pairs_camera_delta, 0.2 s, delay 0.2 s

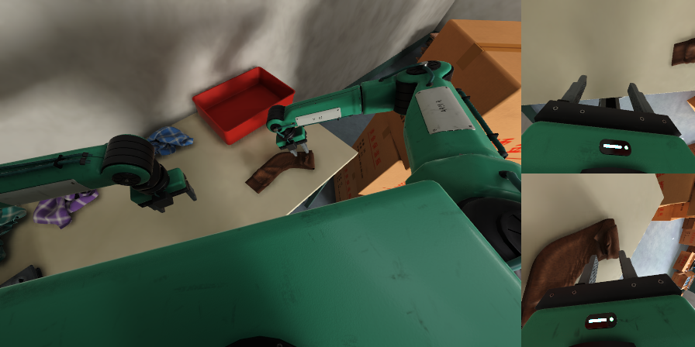R 171 -94 754, 55 45 71, 83 -21 -51, 40. L -235 81 500, 0 50 86, 92 -34 19, 79. Base. Head -14 60. Camera 684, 0 -50 -87

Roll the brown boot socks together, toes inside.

R: position x=+20 y=-4 z=-11 rotation rx=+1.0 ry=-14.0 rz=+7.8 | L: position x=+0 y=+0 z=+0 | base forward=+0 left=+0 turn_left=+0.0
